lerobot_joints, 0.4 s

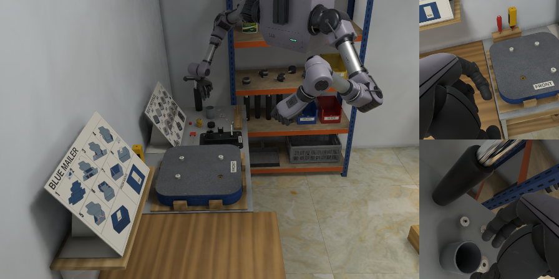R joints -52 63 96 56 -70 151, 72 -603 148, 4 28 -96, -83 -52 -19, 42, tips 15 18 125, 23 75 125, 5 75 125, -11 40 66, -27 38 59. L joints 19 43 120 80 -102 9, 432 302 462, -36 -22 -91, -79 58 17, 20, tips 16 -22 108, 23 -71 110, 5 -43 74, -11 -40 66, -27 -38 60. Torso joints 647. Base. Camera 1426 1039 1143, -54 -66 -52, -74 67 -7
{"right_j1.pos": -51.6, "right_j2.pos": 63.5, "right_j3.pos": 95.9, "right_j4.pos": 55.8, "right_j5.pos": -69.5, "right_j6.pos": 151.4, "right_grip.pos": 44, "right_thumb_x.pos": 15.1, "right_thumb_y.pos": 18.1, "right_thumb_z.pos": 124.7, "right_index_x.pos": 23.0, "right_index_y.pos": 75.3, "right_index_z.pos": 125.3, "right_middle_x.pos": 5.0, "right_middle_y.pos": 75.5, "right_middle_z.pos": 125.3, "right_ring_x.pos": -11.3, "right_ring_y.pos": 40.2, "right_ring_z.pos": 66.0, "right_little_x.pos": -27.1, "right_little_y.pos": 37.7, "right_little_z.pos": 59.2, "left_j1.pos": 18.9, "left_j2.pos": 43.4, "left_j3.pos": 119.7, "left_j4.pos": 79.5, "left_j5.pos": -101.7, "left_j6.pos": 9.3, "left_grip.pos": 20, "left_thumb_x.pos": 15.6, "left_thumb_y.pos": -22.3, "left_thumb_z.pos": 108.3, "left_index_x.pos": 23.0, "left_index_y.pos": -70.5, "left_index_z.pos": 109.8, "left_middle_x.pos": 5.0, "left_middle_y.pos": -43.3, "left_middle_z.pos": 74.3, "left_ring_x.pos": -11.3, "left_ring_y.pos": -39.9, "left_ring_z.pos": 66.4, "left_little_x.pos": -27.0, "left_little_y.pos": -37.7, "left_little_z.pos": 59.8, "t1.pos": 646.9, "forward.pos": 0.0, "left.pos": 0.0, "turn_left.pos": 0.0}

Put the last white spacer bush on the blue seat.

{"right_j1.pos": -40.6, "right_j2.pos": 49.6, "right_j3.pos": 81.8, "right_j4.pos": 43.0, "right_j5.pos": -76.6, "right_j6.pos": 154.9, "right_grip.pos": 45, "right_thumb_x.pos": 15.2, "right_thumb_y.pos": 17.9, "right_thumb_z.pos": 124.7, "right_index_x.pos": 22.6, "right_index_y.pos": 75.8, "right_index_z.pos": 125.2, "right_middle_x.pos": 5.0, "right_middle_y.pos": 75.7, "right_middle_z.pos": 125.3, "right_ring_x.pos": -11.5, "right_ring_y.pos": 39.6, "right_ring_z.pos": 65.6, "right_little_x.pos": -27.3, "right_little_y.pos": 37.6, "right_little_z.pos": 59.3, "left_j1.pos": 18.9, "left_j2.pos": 43.3, "left_j3.pos": 119.7, "left_j4.pos": 79.5, "left_j5.pos": -101.8, "left_j6.pos": 9.3, "left_grip.pos": 21, "left_thumb_x.pos": 15.7, "left_thumb_y.pos": -22.4, "left_thumb_z.pos": 108.3, "left_index_x.pos": 23.1, "left_index_y.pos": -69.8, "left_index_z.pos": 109.3, "left_middle_x.pos": 5.0, "left_middle_y.pos": -43.3, "left_middle_z.pos": 74.6, "left_ring_x.pos": -11.2, "left_ring_y.pos": -39.8, "left_ring_z.pos": 65.8, "left_little_x.pos": -27.1, "left_little_y.pos": -37.0, "left_little_z.pos": 59.2, "t1.pos": 646.9, "forward.pos": 0.1, "left.pos": 0.1, "turn_left.pos": 0.0}
